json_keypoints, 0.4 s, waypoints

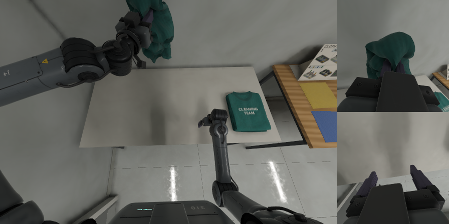R 409 -278 136, 0 0 -100, 0 -100 0, 94. L 658 58 681, 95 -32 -2, -32 -95 0, 15. Base. Camera 216 -2 915, 36 -1 -93, -3 -100 0
{"right": {"points": [408.9, -278.4, 256.1, 408.9, -221.3, 136.2, 408.9, -335.3, 136.1]}, "left": {"points": [544.1, 96.7, 684.1, 652.0, 41.4, 681.2, 663.2, 74.3, 681.3]}, "base": [0.0, 0.0, 0.000]}

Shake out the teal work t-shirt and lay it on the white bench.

{"right": {"points": [409.1, -278.5, 255.9, 409.1, -221.5, 135.9, 409.1, -335.5, 135.9]}, "left": {"points": [543.4, 102.4, 695.8, 653.3, 52.3, 700.5, 661.9, 79.3, 700.4]}}
